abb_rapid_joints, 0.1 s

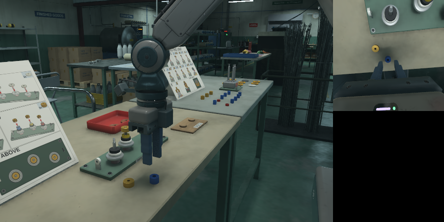R joints 5 25 18 113 -11 43 20, 509 71 66, 0 0 -100, -2 -100 0, 32. Torso joints 493. Base. Camera 232 543 326, 44 -86 -27, -89 -46 0
MoveAbsJ [5.5,25.4,17.6,113.4,-11.0,42.8,19.8], vmax, fine, tool0;
g_MoveTo 31.9;
Set_torso [492.8];
Set_base [0.0,0.0,0.0];

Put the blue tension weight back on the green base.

MoveAbsJ [4.6,27.4,16.8,115.3,-11.9,39.1,20.9], vmax, fine, tool0;
